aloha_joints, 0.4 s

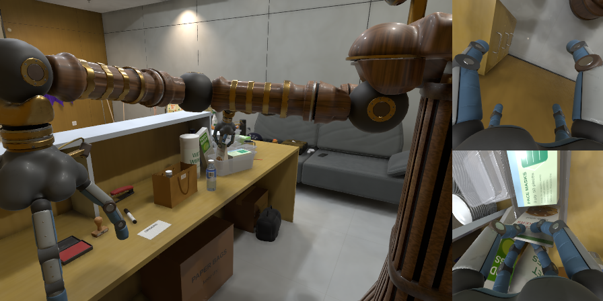R joints -18 83 94 57 98 60 35, 959 -426 193, 34 -20 -92, -20 94 -28, 20, tips 0 -19 178, 22 -1 179, -1 20 179, -20 1 179. L joints 14 93 83 86 -91 -97 -33, 482 803 360, 2 1 -100, -38 -93 -1, 195, tips 0 110 179, 110 0 179, 0 -110 179, -110 0 179. Torso joints 349. Camera 47 962 643, 51 -81 -28, -84 -54 0
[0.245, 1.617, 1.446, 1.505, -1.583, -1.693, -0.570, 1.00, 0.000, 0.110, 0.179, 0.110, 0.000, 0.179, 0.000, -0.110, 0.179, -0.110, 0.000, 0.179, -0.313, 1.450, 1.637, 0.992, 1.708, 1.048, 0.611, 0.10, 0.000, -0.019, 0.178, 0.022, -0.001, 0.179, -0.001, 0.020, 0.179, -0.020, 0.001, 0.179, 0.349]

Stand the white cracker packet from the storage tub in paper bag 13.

[0.246, 1.617, 1.446, 1.505, -1.583, -1.693, -0.570, 1.00, 0.000, 0.110, 0.179, 0.110, 0.000, 0.179, 0.000, -0.110, 0.179, -0.110, 0.000, 0.179, -0.316, 1.470, 1.630, 1.002, 1.698, 1.066, 0.602, 0.02, 0.000, -0.018, 0.178, 0.018, 0.000, 0.177, 0.000, 0.016, 0.177, -0.017, 0.000, 0.177, 0.350]
